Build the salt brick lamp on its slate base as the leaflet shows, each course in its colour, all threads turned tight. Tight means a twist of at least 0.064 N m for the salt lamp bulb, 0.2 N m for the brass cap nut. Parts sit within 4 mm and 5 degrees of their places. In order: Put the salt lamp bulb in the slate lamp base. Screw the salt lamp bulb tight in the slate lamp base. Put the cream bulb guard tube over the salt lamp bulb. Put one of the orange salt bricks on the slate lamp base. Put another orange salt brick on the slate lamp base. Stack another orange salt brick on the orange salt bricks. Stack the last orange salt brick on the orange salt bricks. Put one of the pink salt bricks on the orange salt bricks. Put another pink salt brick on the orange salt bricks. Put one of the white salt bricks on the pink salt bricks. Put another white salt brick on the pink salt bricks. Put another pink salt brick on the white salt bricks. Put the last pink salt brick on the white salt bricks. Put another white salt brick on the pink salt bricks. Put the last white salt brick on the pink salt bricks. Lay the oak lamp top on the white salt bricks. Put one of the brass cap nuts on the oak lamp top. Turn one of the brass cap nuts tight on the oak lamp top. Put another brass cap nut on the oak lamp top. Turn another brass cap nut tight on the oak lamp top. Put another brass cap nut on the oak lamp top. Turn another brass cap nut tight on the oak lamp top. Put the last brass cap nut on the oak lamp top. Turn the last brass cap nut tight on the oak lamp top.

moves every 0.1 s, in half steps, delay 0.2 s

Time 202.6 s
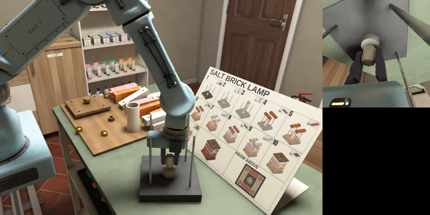C527 R513621392499600500600501495025e466502393

R504500501500490500510
R505500503500476500505
R503500508500440498500e501500476
R497500510500404500500
R494500513500386500500
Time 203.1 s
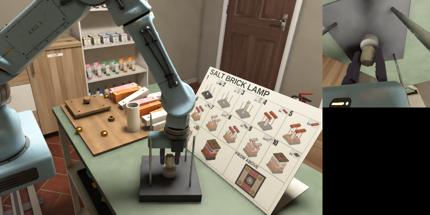C527 R513621393500600500598500518030e466502391

R492500513500392500500
R495500507500436500500
R498500502500478500500
R500500500
hold
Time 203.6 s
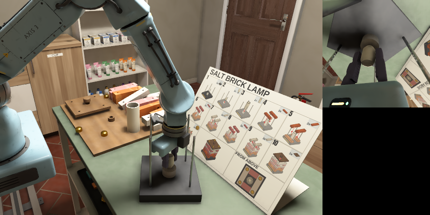C527 R512621395500600500562500578030e466502385

hold
hold
R502500498500530500492
R505500493500562500500
R507500491500586500500
R505500489500600500500e501500524
